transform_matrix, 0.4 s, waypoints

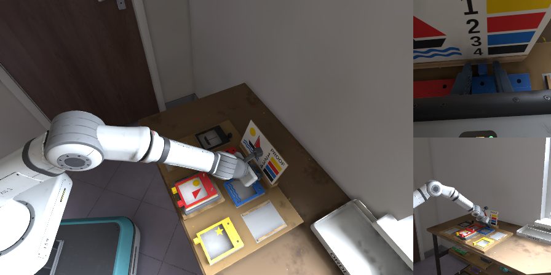R 853 165 808, 60 27 -75, 41 -91 0, 33. Base. Camera 657 -212 1548, 3 59 -81, 100 -5 0
matrix: 0.687 0.406 0.602 0.853 0.305 -0.914 0.268 0.165 0.659 0.000 -0.752 0.808; gripper: 0.033
base: 0.000 0.000 0.000

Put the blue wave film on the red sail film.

matrix: 0.687 0.405 0.603 0.853 0.304 -0.914 0.268 0.165 0.660 0.000 -0.751 0.808; gripper: 0.000
